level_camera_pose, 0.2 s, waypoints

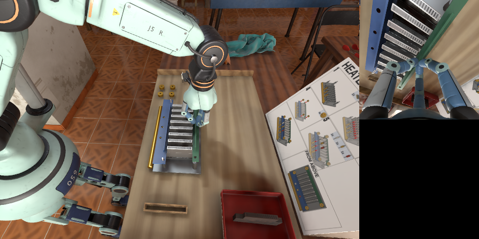R 42 455 369, -5 100 -1, 100 5 -7, 0, tips 0 -10 146, 5 4 146, -6 4 146. Base. Camera 566, -3 77 64, 100 3 0
R510614342495600499600505493000t500500500i500500500m500500500 B500500500

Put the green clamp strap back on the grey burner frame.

R510615342495600498600505493007t500517491i482488486m518489487
